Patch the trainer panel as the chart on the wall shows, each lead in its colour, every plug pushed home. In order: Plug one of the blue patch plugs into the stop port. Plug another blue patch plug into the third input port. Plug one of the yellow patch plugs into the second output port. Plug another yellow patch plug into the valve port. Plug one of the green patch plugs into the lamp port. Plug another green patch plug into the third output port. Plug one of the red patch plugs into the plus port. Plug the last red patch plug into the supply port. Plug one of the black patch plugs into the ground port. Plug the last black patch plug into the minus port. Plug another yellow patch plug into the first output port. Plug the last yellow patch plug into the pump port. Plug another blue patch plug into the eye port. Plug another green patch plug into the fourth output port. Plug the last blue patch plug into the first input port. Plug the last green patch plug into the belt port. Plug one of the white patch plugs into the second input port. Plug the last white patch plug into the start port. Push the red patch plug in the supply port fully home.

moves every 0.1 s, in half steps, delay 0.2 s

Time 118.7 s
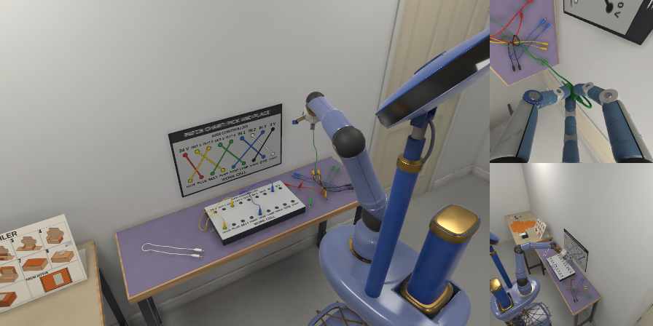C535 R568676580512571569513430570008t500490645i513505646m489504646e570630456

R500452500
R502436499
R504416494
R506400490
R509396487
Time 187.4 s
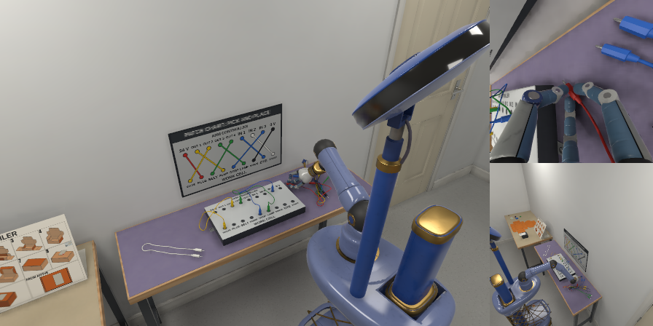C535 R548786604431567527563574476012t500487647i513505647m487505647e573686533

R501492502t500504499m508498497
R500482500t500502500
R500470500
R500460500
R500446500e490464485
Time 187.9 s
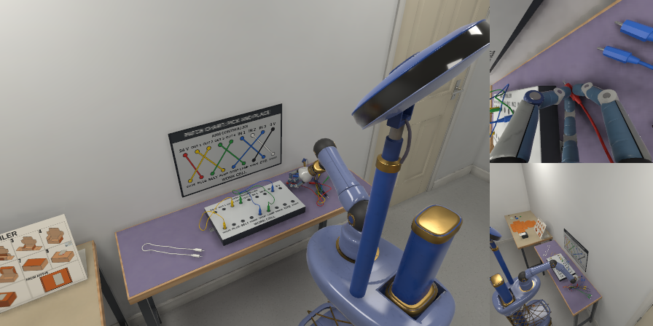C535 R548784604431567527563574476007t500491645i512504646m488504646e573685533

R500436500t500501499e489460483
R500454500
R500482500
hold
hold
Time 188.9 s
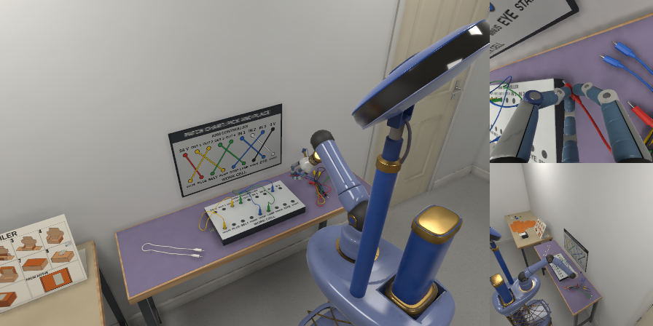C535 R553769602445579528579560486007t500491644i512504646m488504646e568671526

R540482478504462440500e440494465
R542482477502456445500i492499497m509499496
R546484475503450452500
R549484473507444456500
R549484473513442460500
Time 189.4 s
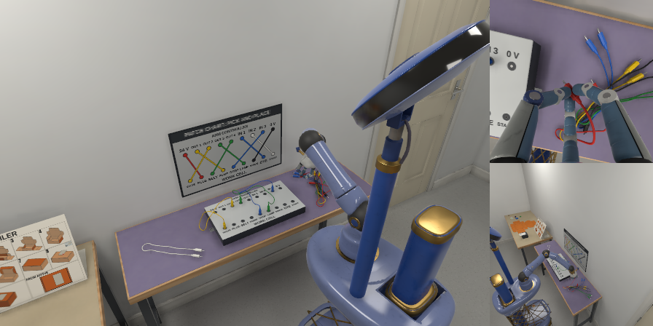C535 R565765595482596521597513521007t500491644i512504646m488504646e554665516

R545484473521444462500i491498496
R541484475528448462500
R535484476532454457500
R529484479535462453500
R529482479534468447500
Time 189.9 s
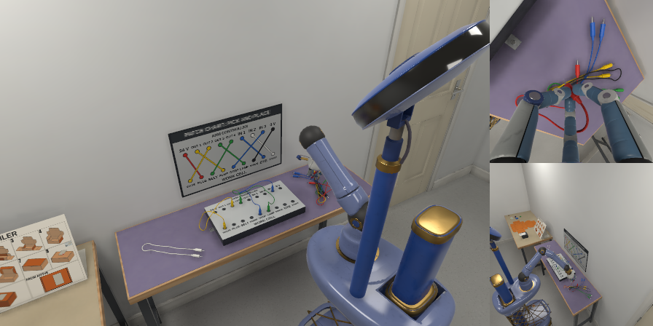C535 R577761590501594533577478560007t500491644i512504646m488504646e553655507

R529474479530472445500
R529454479522480451500m508498497e516466465
R530436480514486462500e492472453
R528424484507494479500e472478440
R521418489503498492500e439494432
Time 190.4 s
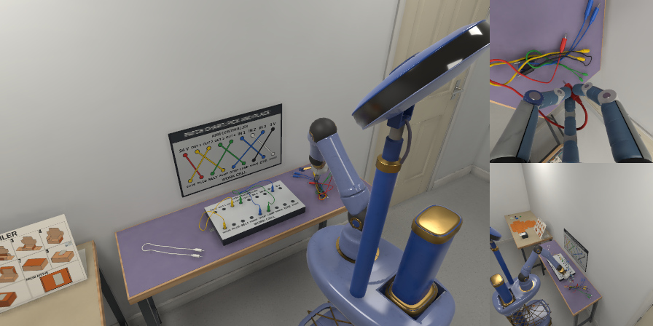C535 R586752585527574562536433565007t500491644i512504646m488504646e560643497

R514410493e397524424
R507398496e387542427
R500388500t500501500e410542437
R504386498e442530451
R505392497e464520464
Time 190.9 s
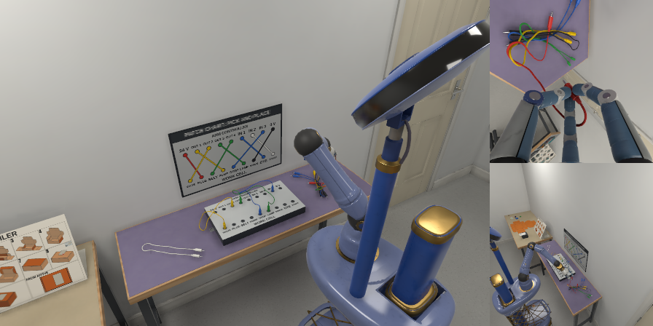C535 R590728583529571564530430565007t500491644i512504646m488504646e544643480

R502396499
R501400502
R503400501
R502408504
R498418510
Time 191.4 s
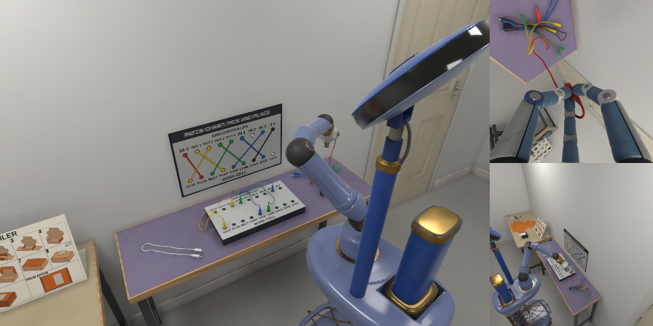C535 R591701582530571564530430564007t500491644i512504646m488504646e536647470

R498438514
R499456512
R499468507502500499500e497504508
R498470505
R498470505
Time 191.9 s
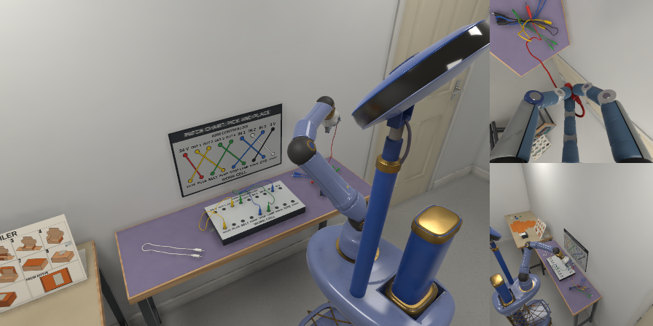C535 R590684584530571564530430564007t500491644i512504646m488504646e537646471

R500470504
R500468504
R499468503
R501468502
R501468502
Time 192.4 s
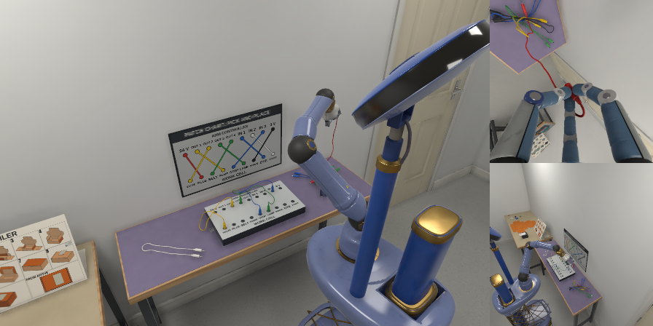C535 R590676586530571564530429564007t500491644i512504646m488504646e537646473

R500458500
R500444500
R500424496
R502404490e524484512
R504396485
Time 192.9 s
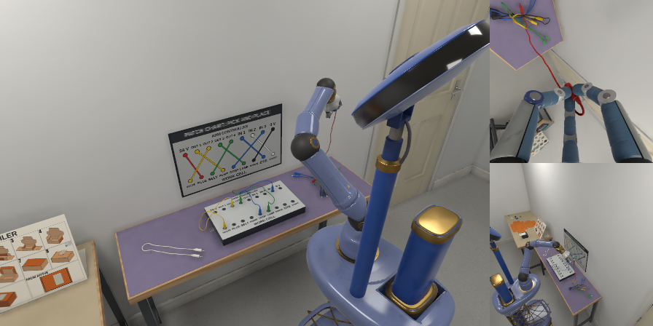C535 R590664586530571564530429564007t500491644i512504646m488504646e540644474

R504398482
R504398487
R504396494
R502412499
R503434501
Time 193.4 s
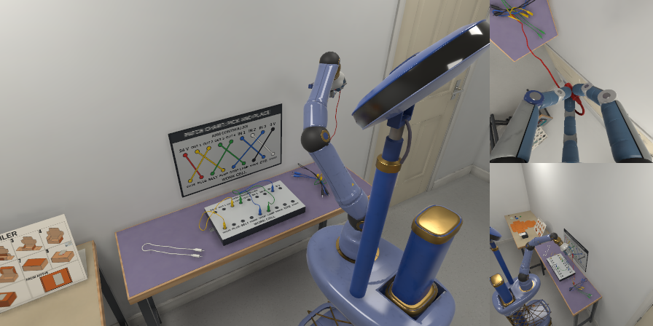C535 R591637582530571564530429564007t500491644i512504646m488504646e549638477

R500462500
R500484500
hold
hold
hold
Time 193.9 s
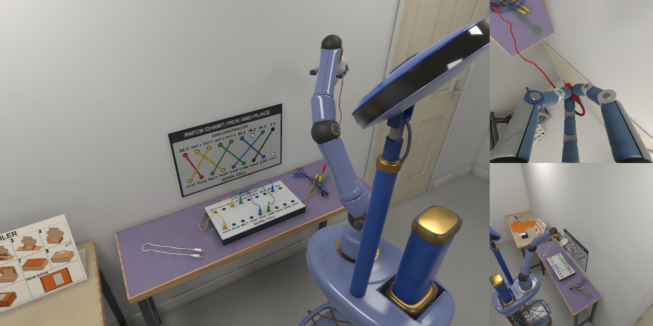C535 R591625582530571564530429564007t500491644i512504646m488504646e558635483

hold
hold
hold
hold
hold
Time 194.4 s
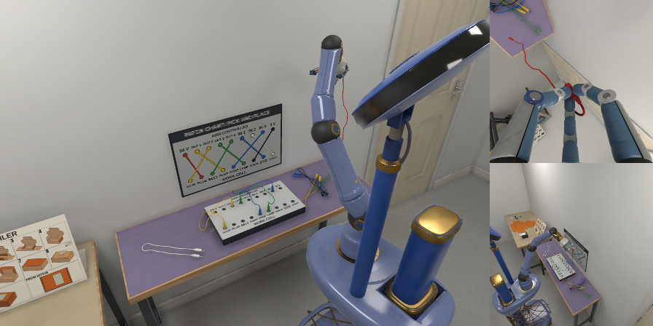C535 R591625582530571564530429564007t500491644i512504646m488504646e558635483

hold
hold
hold
hold
hold
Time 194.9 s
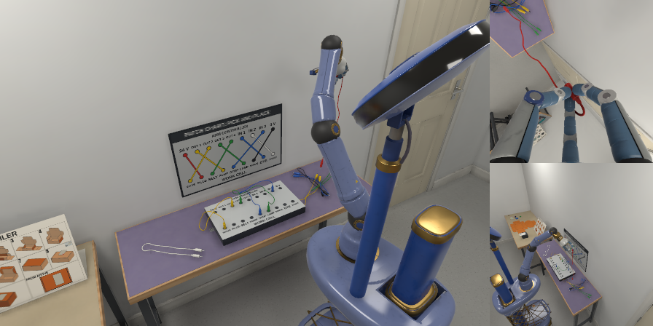C535 R591625582530571564530429564007t500491644i512504646m488504646e558635483

hold
hold
hold
hold
hold
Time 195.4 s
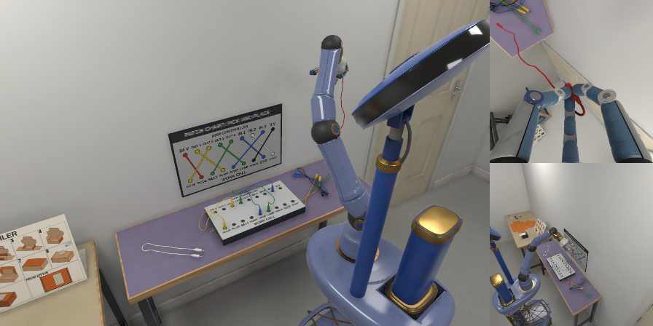C535 R591625582530571564530429564007t500491644i512504646m488504646e558635483

hold
hold
hold
hold
hold
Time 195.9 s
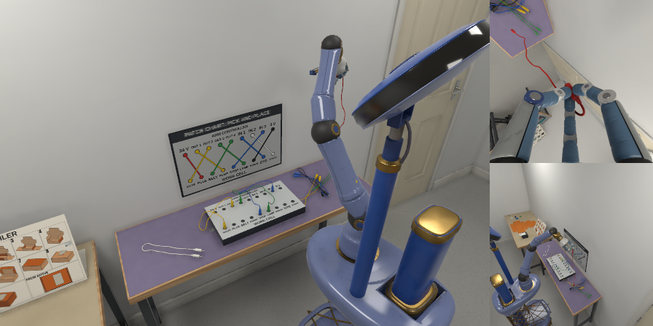C535 R591625582530571564530429564007t500491644i512504646m488504646e558635483

hold
hold
hold
hold
hold
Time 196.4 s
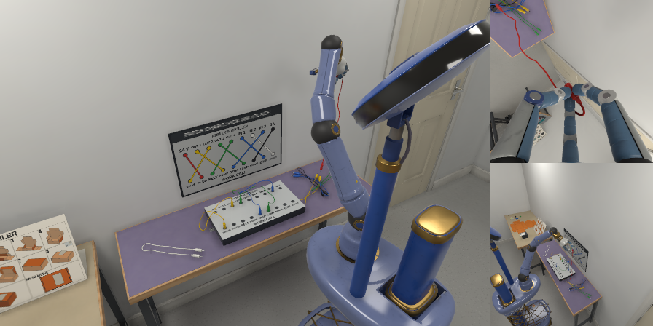C535 R591625582530571564530429564007t500491644i512504646m488504646e558635483

hold
hold
hold
hold
hold
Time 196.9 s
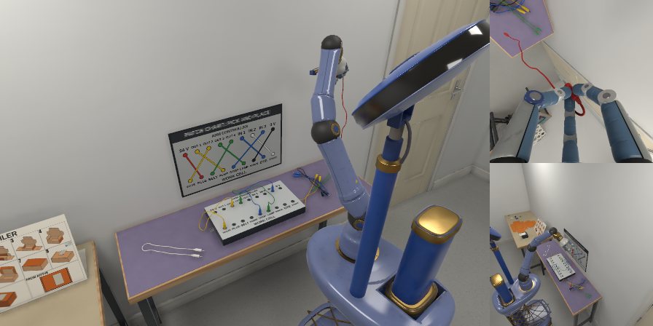C535 R591625582530571564530429564007t500491644i512504646m488504646e558635483

hold
hold
hold
hold
hold
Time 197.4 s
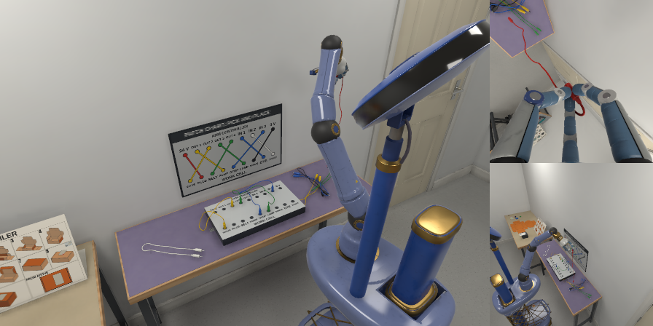C535 R591625582530571564530429564007t500491644i512504646m488504646e558635483

hold
hold
hold
hold
hold
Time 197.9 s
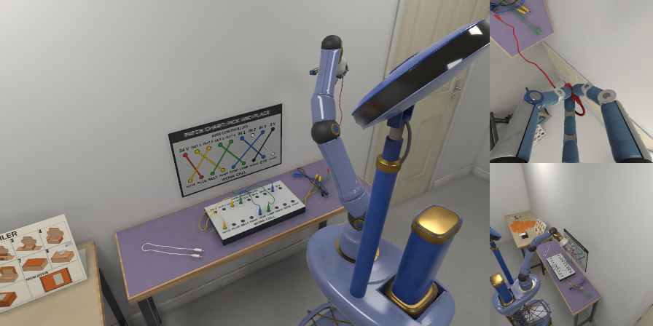C535 R591625582530571564530429564007t500491644i512504646m488504646e558635483

hold
B502505500
B504514500
B507524500
B509533499
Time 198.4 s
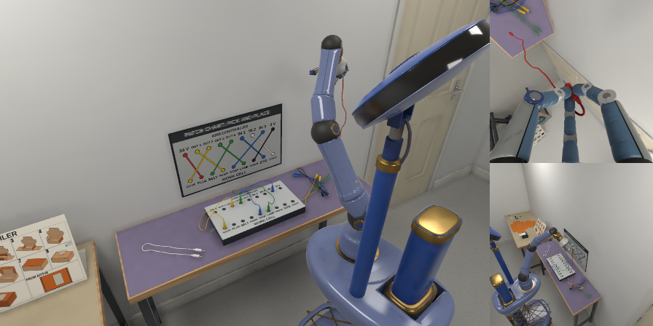C535 R591625582530571564530429564007t500491644i512504646m488504646e558635483

B512541499
B514549499
B516555500
B517559499
B518562499
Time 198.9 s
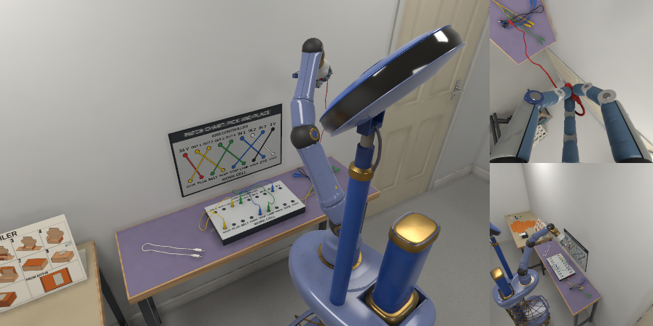C535 R570625575530571564530429564007t500491644i512504646m488504646e540635477

B518564499
B519564499
B519563499
B517560500
B516556500
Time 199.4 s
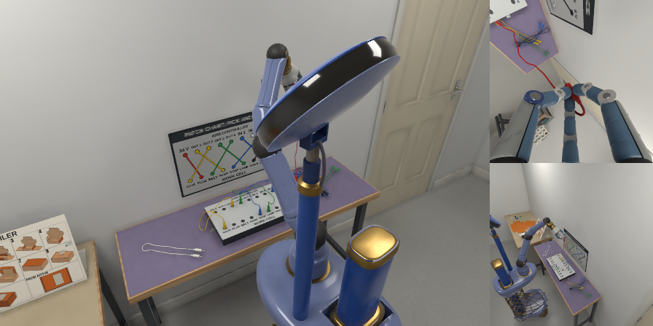C535 R537625564530571564530429564007t500491644i512504646m488504646e508635466

B514549499
B512542499
B510533500
B507524500
B504515500
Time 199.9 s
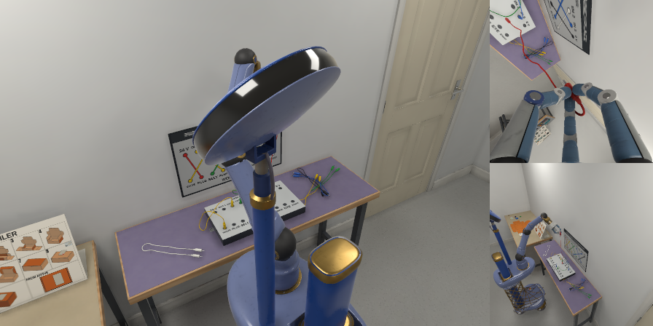C535 R512625555530571564530429564007t500491644i512504646m488504646e481635457

hold
hold
hold
hold
hold
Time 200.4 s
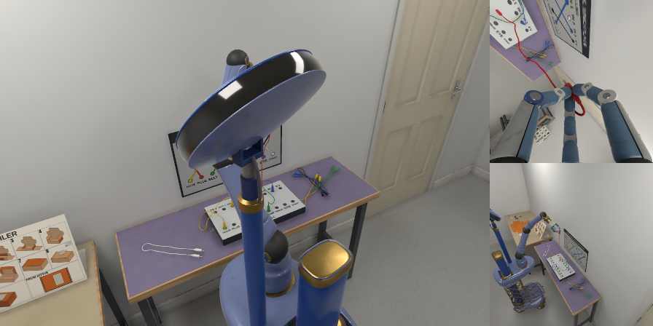C535 R507625553530571564530429564007t500491644i512504646m488504646e474635455

hold
hold
hold
R464500491500494500500
R428500482500488500500
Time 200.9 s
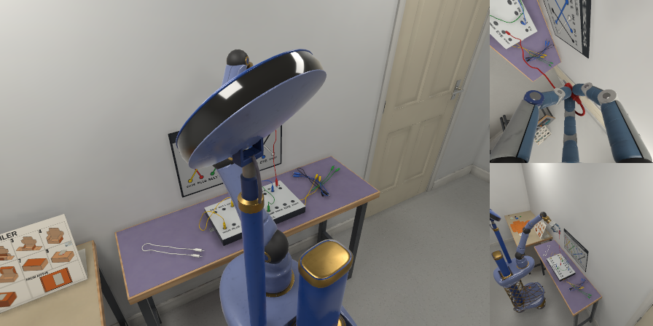C535 R507625553530571564530429564007t500491644i512504646m488504646e474635455

R409498474500484500500
R411500475500484500500
R413500479500484500500
R411500480500486500500e475508477
R411500478498486501500e477508480
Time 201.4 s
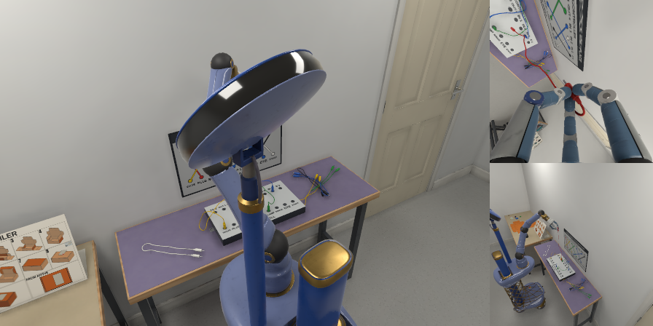C535 R488625548523570567523429566007t500491644i512504646m488504646e468635447

R412500477498484501500e479506481
R413500479500484500500e484506481
R413500479500484500500e486506485
R411500478498484501500e487506488
R412500477498484501500e487506493
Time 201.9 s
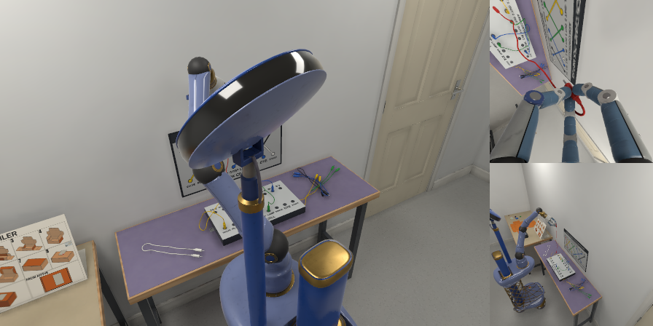C535 R464625543514570570513429569007t500491644i512504646m488504646e462637441

R413500479500484500500e489508496
R411500480501484502500e491508500
R413500479501484502500e491506504
R413500479498484501500e493508513
R411500480500484500500e496508522
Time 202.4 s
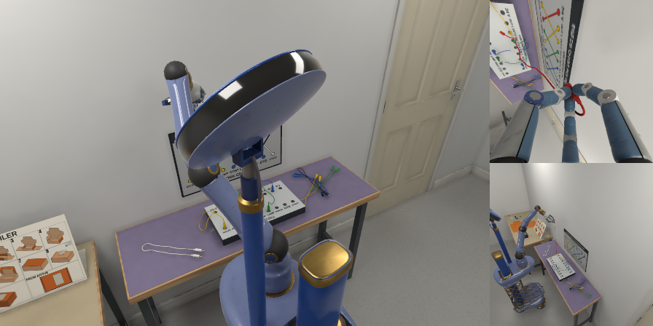C535 R443625537505570571505429570007t500491644i512504646m488504646e459639439

R416500480500484500500e498508528
R431500483498486501500
R447498488499490503500
R456500493501492502500
R457504490500490500500e532508573
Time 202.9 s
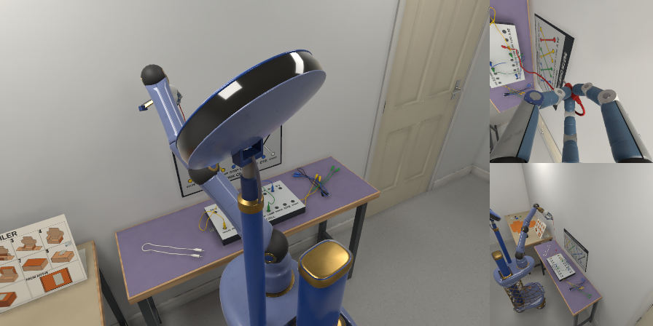C535 R419625531495571571495429570007t500491644i512504646m488504646e458641446

R445516483500488500500e525512568
R429530484498486501500e482516504
R414546480499486503500e436514420
R417564477500486500500e427516386
R422584479499486498500e440524394
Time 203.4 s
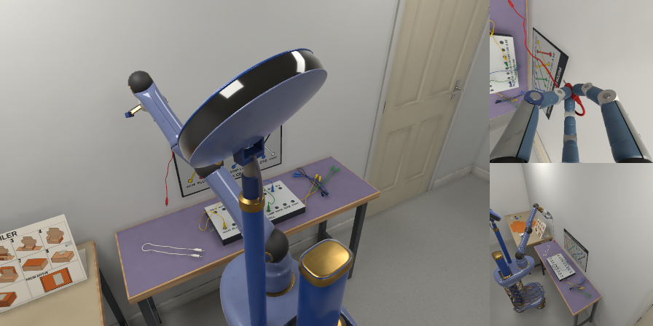C535 R404629528488570570488429569007t500491644i512504646m488504646e460644456

R421594481500486500500
R414602480503484501500
R412600477502484499500
R437592482500492500500
R480590492498508501500
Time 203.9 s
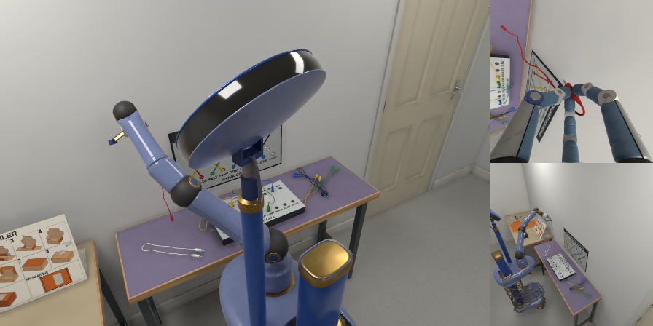C535 R384650522480571568480429568007t500491644i512504646m488504646e445650432

R525586496499522498500e475534441
R559574497499536498500e478536442
R580562498499540498500e484532445
R593552498500538500500e489526447
R598544500502532499500
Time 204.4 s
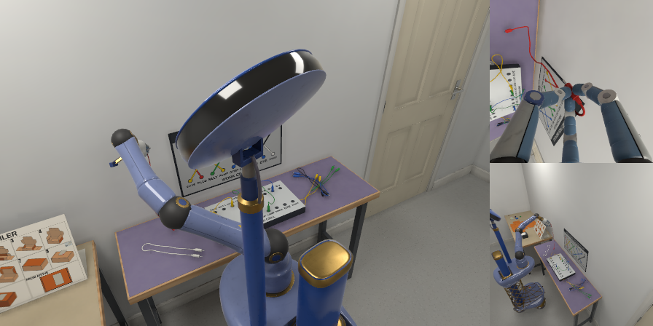C535 R382673520488571569487430570007t500491644i512504646m488504646e438659419

R603540500504530498500
R603540500504526498500
R603538500504522498500
R603538500504520498500e500518464
R601538501504518498500
